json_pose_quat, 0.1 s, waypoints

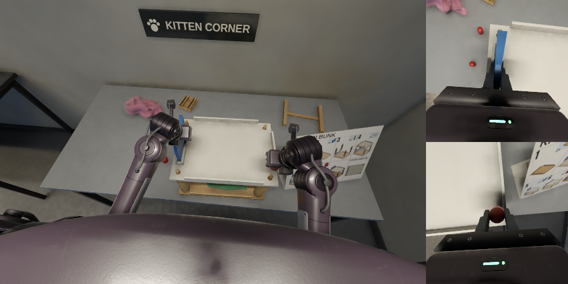R 400 -194 302, 26 0 -97, 0 -100 0, 32. L 493 173 297, 44 2 -90, 3 -100 0, 12. Base. Camera 122 7 879, 52 5 -85, 10 -100 0
{"right": {"position": [0.400, -0.194, 0.302], "rotation": [0.002, 0.992, -0.002, 0.130], "gripper": 0.032}, "left": {"position": [0.493, 0.173, 0.297], "rotation": [0.005, -0.974, -0.017, -0.226], "gripper": 0.012}, "base": [0.000, 0.000, 0.000]}

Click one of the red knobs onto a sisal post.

{"right": {"position": [0.400, -0.194, 0.303], "rotation": [0.002, 0.991, -0.002, 0.132], "gripper": 0.000}, "left": {"position": [0.493, 0.173, 0.277], "rotation": [0.003, -0.974, -0.011, -0.226], "gripper": 0.000}}
